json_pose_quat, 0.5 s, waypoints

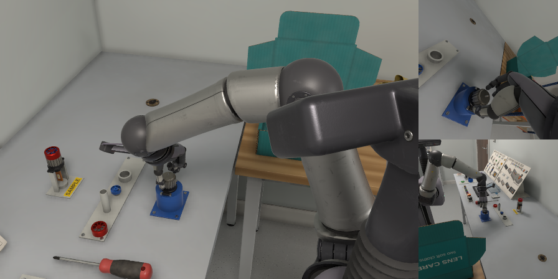R 463 -233 83, 0 0 -100, 4 -100 0, 27, tips 13 12 105, 12 67 105, 6 36 62, -8 34 55. Base. Camera 102 297 658, 36 -72 -60, -89 -45 1
{"arm": {"position": [0.463, -0.233, 0.083], "rotation": [0.002, -1.000, -0.020, 0.002], "gripper": 0.027, "thumb": [0.013, 0.012, 0.105], "index": [0.012, 0.067, 0.105], "middle": [0.006, 0.036, 0.062], "ring": [-0.008, 0.034, 0.055]}, "base": [0.000, 0.000, 0.000]}

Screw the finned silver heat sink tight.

{"arm": {"position": [0.464, -0.232, 0.082], "rotation": [0.002, -0.888, -0.459, 0.003], "thumb": [0.013, 0.011, 0.105], "index": [0.013, 0.067, 0.105]}}
